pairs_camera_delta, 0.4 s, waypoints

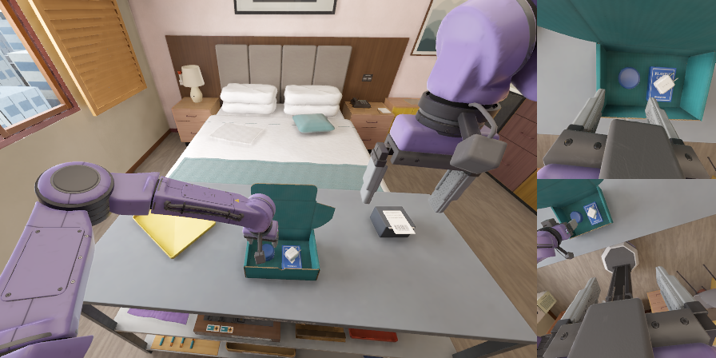R 209 28 321, 0 77 64, 98 11 -14, 94. L -18 203 672, 4 58 82, 99 10 -13, 69. Base. Camera 1551, 0 -77 -64

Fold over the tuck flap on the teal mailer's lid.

R: position x=+1 y=+0 z=+0 rotation rx=+0.0 ry=+0.0 rz=+0.1 | L: position x=+2 y=+0 z=+0 rotation rx=+0.0 ry=-0.1 rz=+0.1 | base forward=-4 left=+0 turn_left=+5.9
